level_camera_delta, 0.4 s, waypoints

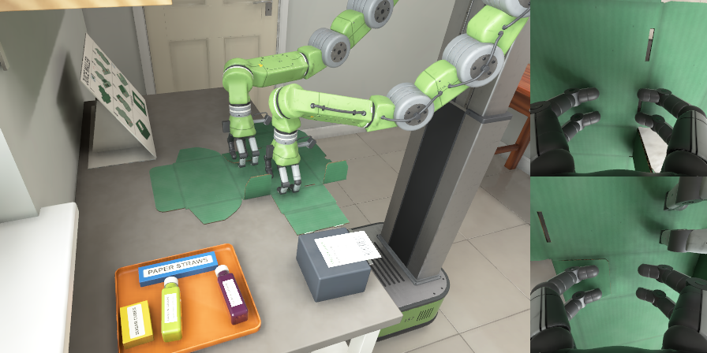R -43 631 922, 6 98 -16, 33 -18 -93, 49, tips 18 -33 132, 18 32 131, -18 32 131, -18 -32 131. L 66 646 842, -1 100 1, 35 1 -94, 47, tips 19 30 130, 18 -32 130, -18 -33 130, -18 31 130. Base. Camera 1506, 2 59 81, 100 -3 0

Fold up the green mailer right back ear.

R497498503500499500501t500501500i500500500m500500501r500500500 L501512501500500499514t499503502i500489506m500494504r500500500 B500500501
